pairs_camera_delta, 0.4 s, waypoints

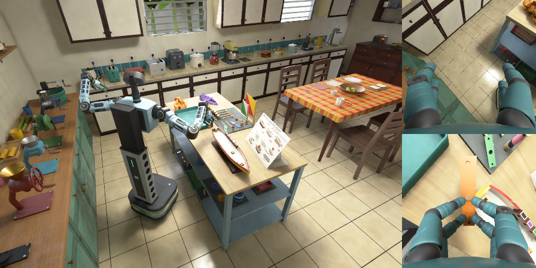R 84 -97 1958, 30 69 66, 90 3 -44, 8, tips 19 -13 130, 19 12 130, -19 12 130, -19 -13 130. L -991 -451 2099, 19 29 94, 93 25 -27, 112, tips 19 66 131, 19 -66 131, -19 -66 131, -19 66 131. Base. Camera 1202, -2 -82 -57

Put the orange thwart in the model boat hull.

R: position x=+74 y=+6 z=-13 rotation rx=+0.1 ry=+12.9 rz=+18.8 grip=-8 thumb thumb_x=+0 thumb_y=+9 thumb_z=-4 index index_x=+0 index_y=-17 index_z=-8 middle middle_x=+0 middle_y=-14 middle_z=-7 ring ring_x=+0 ring_y=+15 ring_z=-7 | L: position x=+1 y=+0 z=+1 | base forward=+0 left=+0 turn_left=+0.0
